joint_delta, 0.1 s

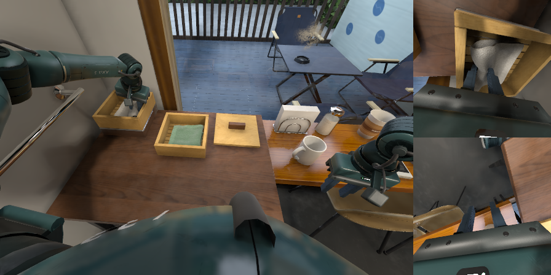R joints 70 70 -82 124 -101 85 -120, 359 -281 108, 0 1 -100, 10 100 1, 34. L joints 95 41 -121 62 -94 65 -151, 599 422 88, 15 30 -94, -9 95 29, 24. Torso joints 409. Base. Head 11 49. Camera 106 15 534, 65 13 -75, 20 -98 0

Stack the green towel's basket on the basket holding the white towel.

L511506501511499509501500 B500500500 E501500
